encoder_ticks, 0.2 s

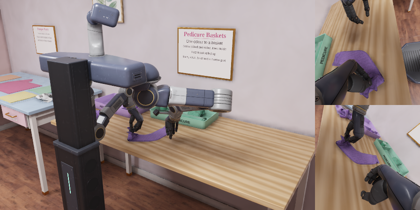R joints 49 81 -116 111 51 -36 34, 422 -83 87, 0 0 -100, 68 73 0, 28, tips 15 25 125, 21 68 125, 4 69 125, -13 69 121, -28 71 109. L joints 1 16 0 102 15 -109 -50, 400 176 57, -23 28 -93, -51 78 36, 0, tips 15 -42 124, 17 -51 126, 4 -52 126, -13 -47 122, -28 -49 109. Torso joints 609. Base. Camera -741 -921 751, 74 59 -32, 61 -79 -2
2601,2975,731,3311,2630,1638,2432,28,15,25,125,21,68,125,4,69,125,-13,69,121,-28,71,109,2055,2227,2049,3204,2218,804,1474,0,15,-42,124,17,-51,126,4,-52,126,-13,-47,122,-28,-49,109,609,0,0,2048

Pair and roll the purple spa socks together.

2601,2975,731,3311,2630,1638,2432,29,15,25,125,21,68,125,4,69,125,-13,69,121,-28,71,109,2033,2248,2030,3169,2192,809,1503,0,18,-66,114,19,-37,120,5,-45,122,-13,-48,122,-28,-50,109,609,0,0,2048
